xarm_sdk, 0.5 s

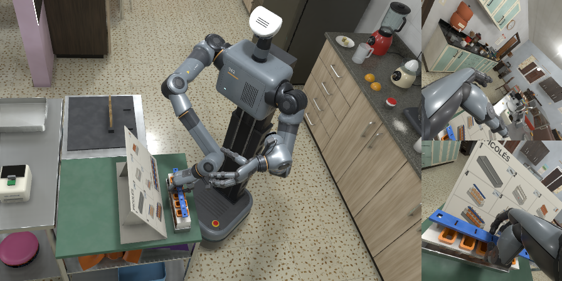R 543 72 1001, 3 0 -100, 67 -74 2, 8, tips 17 28 108, 25 61 109, 6 45 64, -14 43 56. L 556 217 1363, 34 -93 -16, -92 -36 14, 96, tips 17 13 122, 29 -106 123, 6 -107 125, -18 -107 121. Base. Camera 1258 572 2351, -58 -33 -75, -65 74 17
right.set_servo_cartesian([543.1, 71.6, 1001.3, 178.9, -1.2, 42.1])
right.set_gripper_position(72)
right.move_thumb(17.4, 28.4, 107.5)
right.move_index(25.2, 61.1, 109.2)
right.move_middle(5.6, 45.1, 63.8)
right.move_ring(-13.6, 43.1, 56.1)
left.set_servo_cartesian([555.5, 216.7, 1363.4, 138.6, -77.9, -27.7])
left.set_gripper_position(850)
left.move_thumb(16.8, 12.6, 122.0)
left.move_index(29.1, -106.0, 123.5)
left.move_middle(5.6, -106.9, 124.6)
left.move_ring(-18.0, -107.0, 121.0)
base.move(0.0, 0.0, 0.0)

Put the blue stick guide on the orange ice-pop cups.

right.set_servo_cartesian([542.9, 72.0, 984.7, 178.9, -1.3, 42.1])
right.set_gripper_position(0)
right.move_thumb(18.0, 33.7, 105.0)
right.move_index(24.2, 52.7, 104.9)
right.move_middle(5.6, 45.1, 63.7)
right.move_ring(-13.5, 43.1, 56.0)
left.set_servo_cartesian([555.4, 217.3, 1363.3, 138.5, -77.9, -27.7])
base.move(0.1, -0.1, 0.0)
